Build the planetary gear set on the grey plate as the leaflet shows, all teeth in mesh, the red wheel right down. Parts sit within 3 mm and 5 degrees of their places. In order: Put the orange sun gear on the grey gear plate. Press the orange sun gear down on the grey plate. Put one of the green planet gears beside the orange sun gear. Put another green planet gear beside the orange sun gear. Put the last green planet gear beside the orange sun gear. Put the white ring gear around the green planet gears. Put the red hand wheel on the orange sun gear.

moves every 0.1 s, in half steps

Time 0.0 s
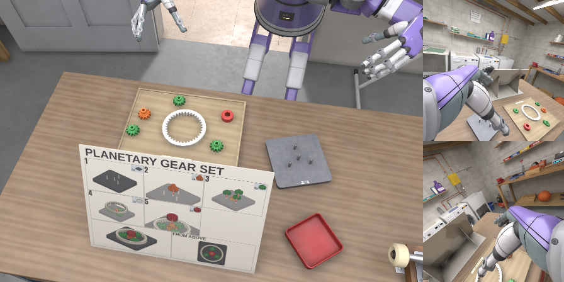C559 R465660430520553418403500477096t515488623i521606624m504606625r487607622e440674525 L589647398424564510530521593096t515512623i521394624m504394625r487393622e675679444

hold
B500498500
B501494500
B502489500
B502483500
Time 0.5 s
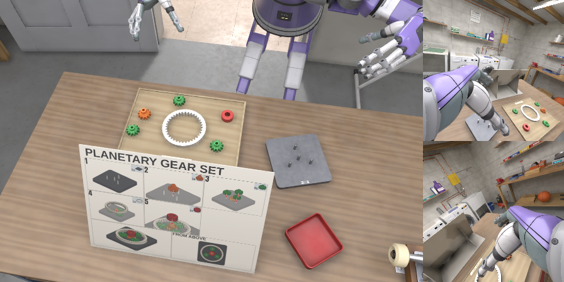C559 R462660430519553418403500477096t515488623i521606624m504606625r487607622e438674525 L586647398424564510530521593096t515512623i521394624m504394625r487393622e672679444

B503478500
B503473500
B504469500
B504465500
B505463500
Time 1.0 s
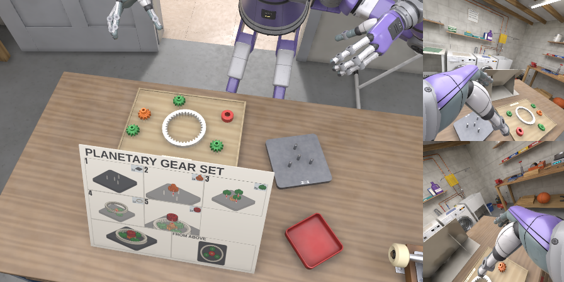C559 R447660432519553418403500477096t515488623i521606624m504606625r487607622e424674527 L571647401424564510530521593096t515512623i521394624m504394625r487393622e658679446

B505462500
B505463500
B505462500
B504464500
B504466500
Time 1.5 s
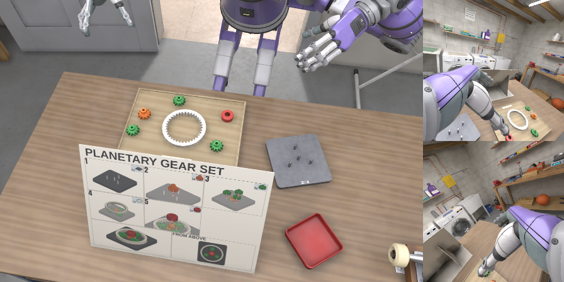C559 R427660435520553418403500477096t515488623i521606624m504606625r487607622e404674530 L551647403424564510530521593096t515512623i521394624m504394625r487393622e639679449

B504470500
B504474500
B503478500
B502483500
B501490500
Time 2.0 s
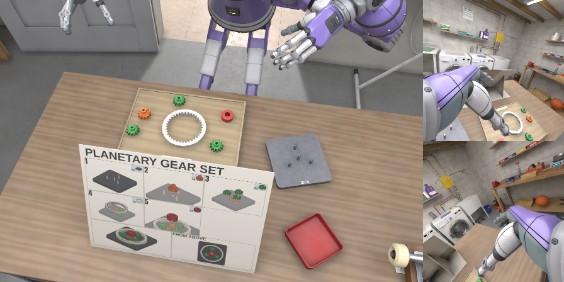C559 R415660437520553418403500477096t515488623i521606624m504606625r487607622e392674531 L539647405424564510530521593096t515512623i521394624m504394625r487393622e626679451

B500496499
hold
hold
hold
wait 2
Li498500500m500512501r500507501
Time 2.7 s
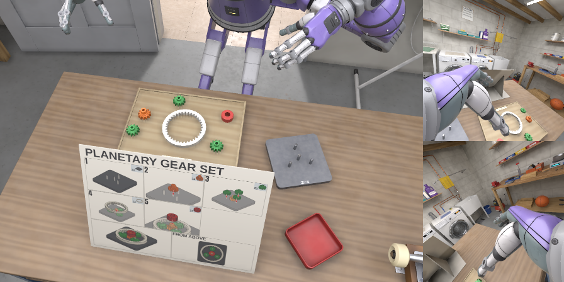C559 R415660437519553418403500477096t515488623i521606624m504606625r487607622e391674532 L539647405424564510530521593096t515512623i521394624m504394625r487393622e625679451

Li496500500m500543488r500533498
Li495500500m502559464r502561474
Lm502544454r502555453
Li498500500m502520465r505530450
Lr502508472
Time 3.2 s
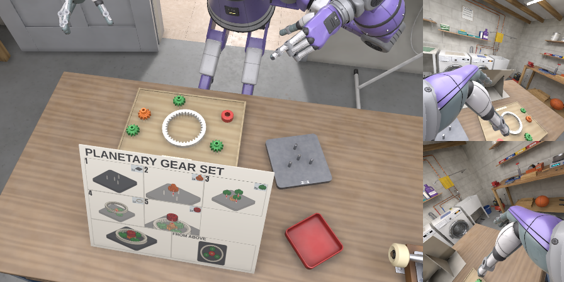C559 R415660437519553418403500477096t515488623i521606624m504606625r487607622e391674532 L539647405424564510530521593072t515512623i516396624m506455582r490459579e625679451

Lm500502493
Lr500500495
Lm500500497
L492506496497504497500
L482516491492510494500
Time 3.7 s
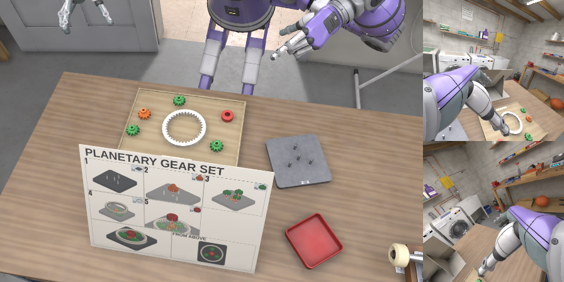C559 R415660437519553418403500477096t515488623i521606624m504606625r487607622e391674532 L539648405425565510531522592072t515512623i516395624m506456575r490460566e624679450

L467530483486516490500e479510475
L451542478480522484500e472510467
L433552476472530478500e457510453
L417562477466538473500e446512444
L402570484460544469500e436506441
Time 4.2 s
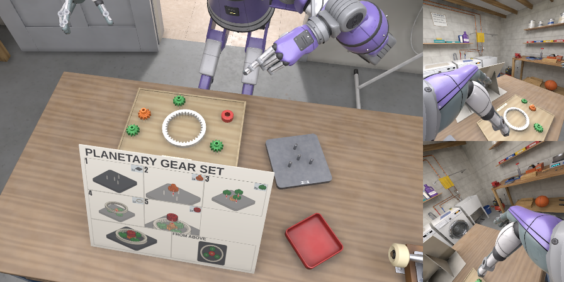C559 R415660437519553418403500477096t515488623i521606624m504606625r487607622e391674532 L525660400439578512556532577072t515512623i516395624m506456575r490460566e615682440

L392576492455550464500e427502440
L384580498447556461500e421490440
L384580505445558461500e419486445
L388578512443558460500e416480450
L402572516444556464500e422476461
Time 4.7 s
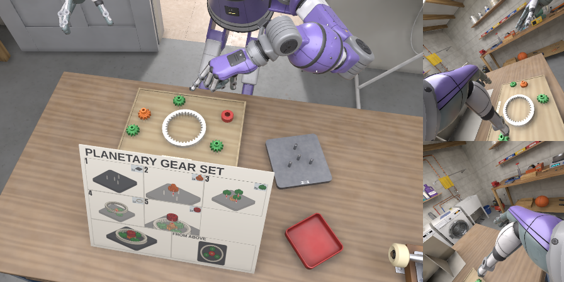C559 R415660437519553418403500477096t515488623i521606624m504606625r487607622e391674532 L497681399472596493593529524072t515512623i516395624m506456575r490460566e594679425

L415566516446554465500e426474468
L430556512452548470500e435472475
L447546511460540473500e450474483
L465532508470530480500e463480489
L478520505481518487500e475488494
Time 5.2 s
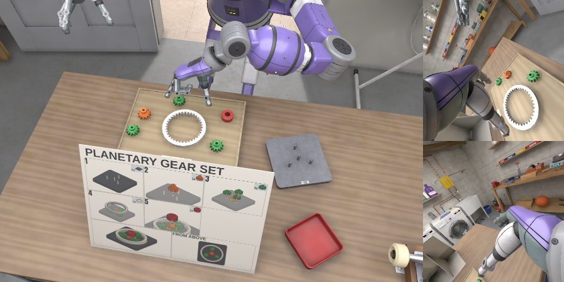C559 R415660437519553418403500477096t515488623i521606624m504606625r487607622e391674532 L481694401489592464598503478072t515512623i516395624m506456575r490460566e579673419

L491510503492508494500e489494497
hold
L500500500
hold
Lt500499500i500501500
L489504504t500494502i500506502
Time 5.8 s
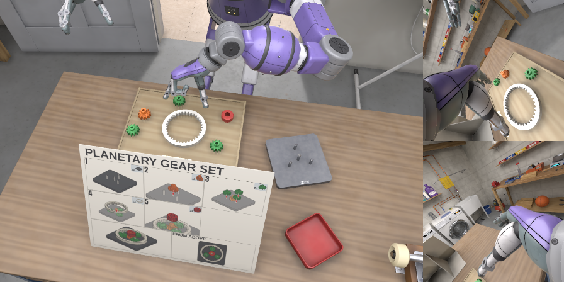C559 R415660437519553418403500477096t515488623i521606624m504606625r487607622e391675532 L480695401490591461597500475071t515512623i516395624m506456575r490460566e578672419

L475512508t500489501i500511501
L452524514500502500500t500485501i500515501
L430536519500504500500i500512500
L413544523500504500500t500496500i499500500
L401548526500504500500t500490500i500511500m500500498r500500499
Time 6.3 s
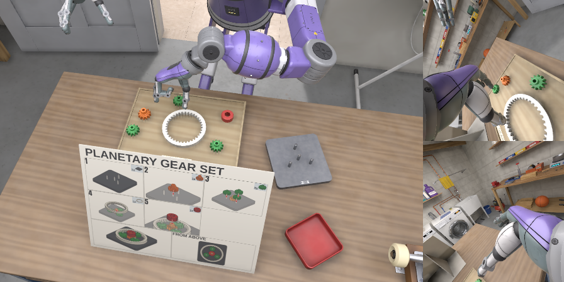C559 R415660437519553418403500477096t515488623i521606624m504606625r487607622e391675532 L466702404489591461596500473048t515496625i515411626m506456575r490460566e565675417

L405548525500504500500t500496500i500503500m501500500r499500500e417516502
L411546525t500490500i500509500m500500499r500500499e422514507
L434534518499502503500t500502500i500497500r500500501
L456524513499502503500t500502500m500500501
L477512506m500500501
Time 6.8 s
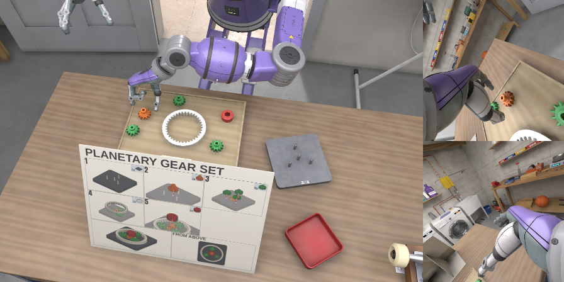C559 R415660437519553418403500477096t515488623i521606624m504606625r487607622e391674532 L447712410488592462596500470040t515491625i515415626m506456574r490460566e548679418

hold
hold
hold
hold
L500516500
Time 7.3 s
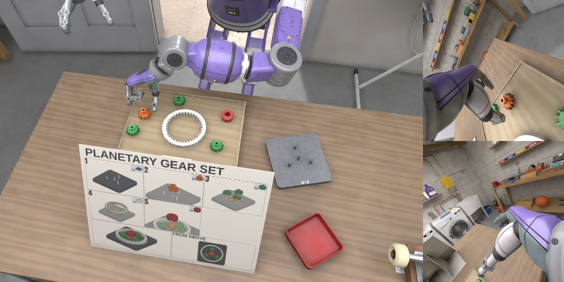C559 R415660437519553418403500477096t515488623i521606624m504606625r487607622e391675532 L446713410488591461595500470042t515492625i515414626m506456574r490460566e547679419

L501530502t500496500i500504500
L503536501500502500500
L502532499
L500528500t500497500i500504500
L500522500t500497500i500504500
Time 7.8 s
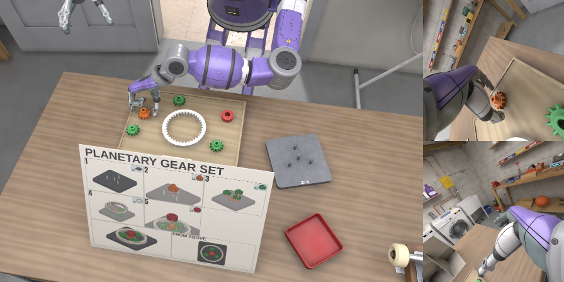C559 R415660437519553418403500477096t515488623i521606624m504606625r487607622e391675532 L446720410487591461595500469036t515488625i515418626m506456574r490460566e547684419

L500514500t500497500i500504500
L500508500t500497500i500505500
Lt500496500i500505500
L500502500t500496500i500506500
L500500500t500496500i500506500
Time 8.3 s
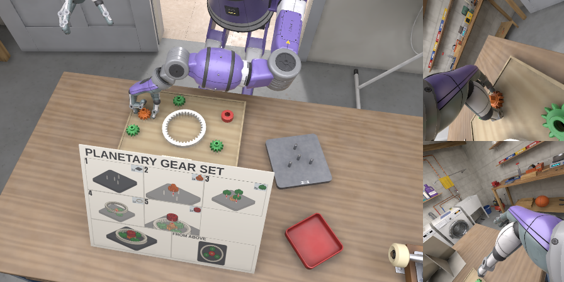C559 R415660437519553418403500477096t515488623i521606624m504606625r487607622e391675532 L446723410487591461595500469027t515483625i515426626m506456574r490460566e548685420

Lt500496500i500506500
Lt500495500i500507500
Lt500495500i500507500
Lt500498499i500503499
Lt500493499i500508498m500500499r500500499
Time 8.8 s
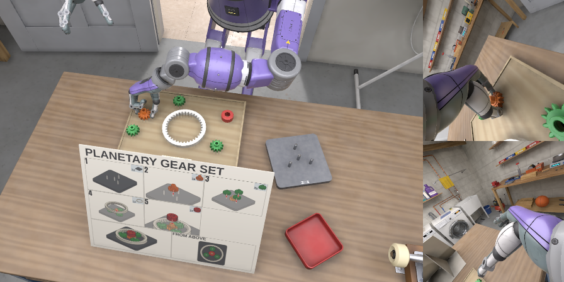C559 R415660437519553418403500477096t515488623i521606624m504606625r487607622e391675532 L446723410487591461595500469021t515480625i515431626m506456574r490460566e548685420

Lt501487497i502513496m500500497r500500497
Lt501484497i502515496
Lm500500497r500500497
Lt501484497i502515496m500500497r500500497
Lm500500497
L500498500m500500497r500500497
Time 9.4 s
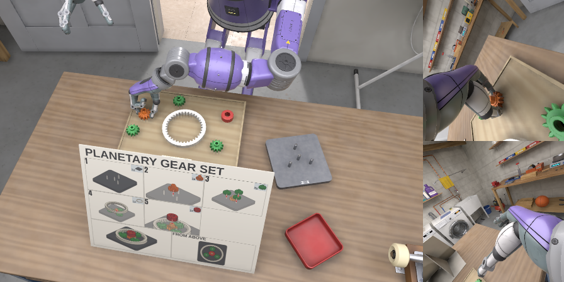C559 R415660437519553418403500477096t515488623i521606624m504606625r487607622e391675532 L446723410487591461595500469019t515479624i516433625m506456569r490459561e548685420

L500484500
L500468500i501515496m500500497r500499497
L506458498
L519456494499498498500m500500497r500499497
L551460481499496498500e545474489
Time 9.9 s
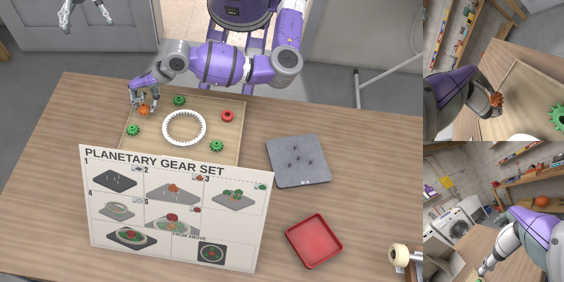C559 R415660437519553418403500477096t515488623i521606624m504606625r487607622e391675532 L447715409488591461595500470019t515478624i515433625m506456565r490458558e548681419

L581468471500492500500m500499498r500499498e578480489
L605476461500490500500e597488493
L618480457500488500500e610494502
L624486455502486499500e611496510
L624490455502484499500e611496518
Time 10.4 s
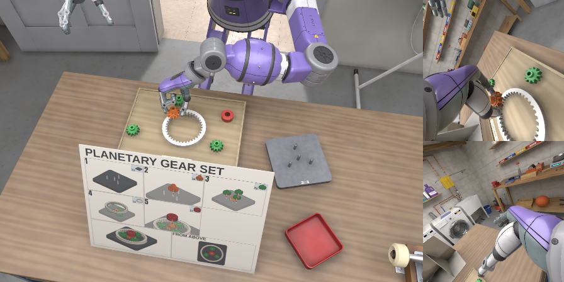C559 R415660437519553418403500477096t515488623i521606624m504606625r487607622e391675532 L473709400491591460598500479019t515478624i515433625m506455564r490457556e573678418

L626492454502482499500e610496527
L624494455500482500500e606496534
L623496453499482498500e597494539
L626500454501482497500e593494545
L622500455502482499500e583494548
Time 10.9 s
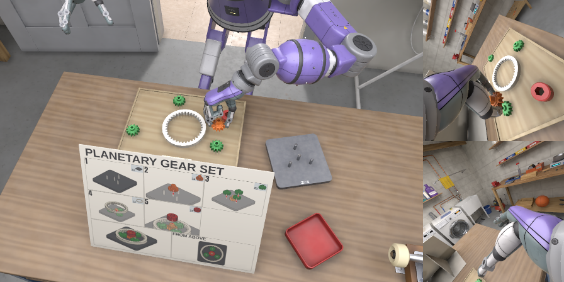C559 R415660437519553418403500477096t515488623i521606624m504606625r487607622e391675532 L506707388498591459600500494019t515478624i515433625m506455564r490457556e600677428

L622502455500482500500e578494552
L625504452499482498500
L624506455499482498500
L624508455502484499500
L624510455500484500500
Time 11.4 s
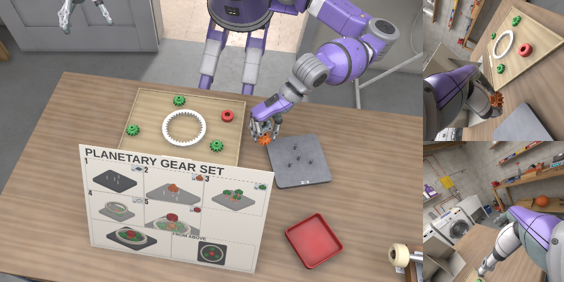C559 R415660437519553418403500477096t515488623i521606624m504606625r487607622e391675532 L538708377504591459600500510019t515478624i515433625m506455564r490457556e617676441

L618514455500488500500
L603516462499490498500
L579516472
L553512481500496500500
L526506489
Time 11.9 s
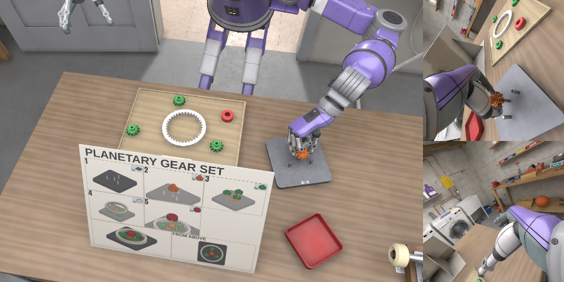C559 R415660437519553418403500477096t515488623i521606624m504606625r487607622e391675532 L562712369507591460599500517019t515478624i515433625m506455564r490457556e624676449

L508502497500498500500
hold
hold
hold
L496502501502500499500
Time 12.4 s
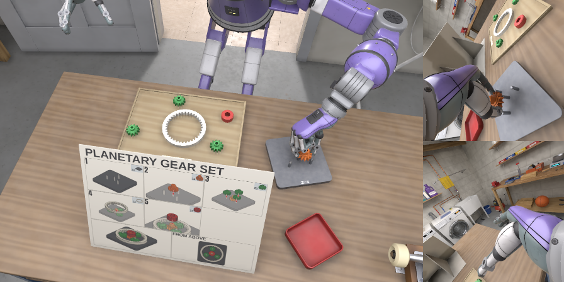C559 R415660437519553418403500477096t515488623i521606624m504606625r487607622e391675532 L563712368507591460598500518019t515478624i515433625m506455564r490457556e624676450

L495504504
L493506504504500499500
L493506504e499494498
L491504505504500499500
L494504506504500499500t500485496m500500499r500499500
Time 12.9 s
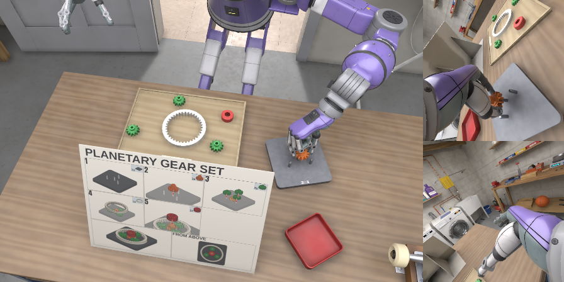C559 R415660437519553418403500477096t515488623i521606624m504606625r487607622e391675532 L561713370508592463598499518019t515478624i515433625m506455564r490457556e624675449

L495508504
L498512501
L500512500
L500512500
L500512500
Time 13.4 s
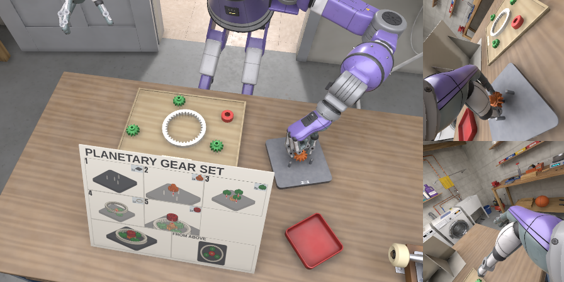C559 R415660437519553418403500477096t515488623i521606624m504606625r487607622e391674532 L561716370508593463598498518019t514478624i515433625m506455563r490457556e624676449

L500512500
L500512500
L500510500
L500510500
L500512500
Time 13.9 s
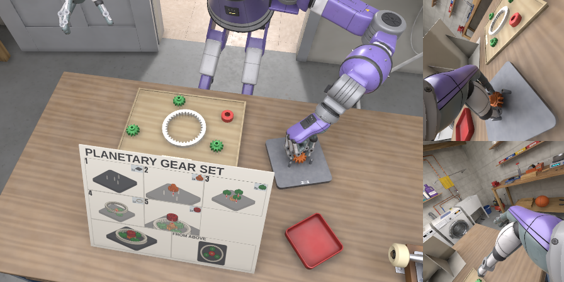C559 R415660437519553418403500477096t515488623i521606624m504606625r487607622e391675532 L561719370508593463598498518019t514478624i515433625m506455563r490457556e624676449

L500512500
L500512500
hold
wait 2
Lt500492499i501507498
L500500500t500499500i500500501
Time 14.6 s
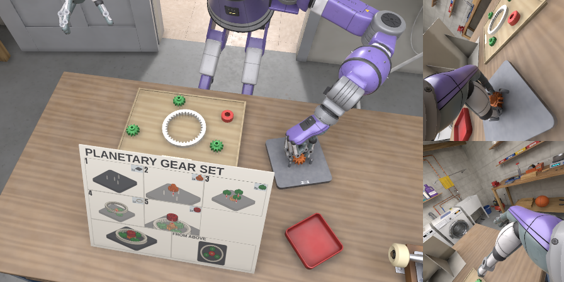C559 R415660437519553418403500477096t515488623i521606624m504606625r487607622e391675532 L561721370508593463598499518020t514479624i515433625m506455563r490457556e624677449

Lt500501500i500499500
L500500500t500501500i500498500
Lt500502500
Lt500503500i500497500
Lt500505500i500492500m500501504r500502504
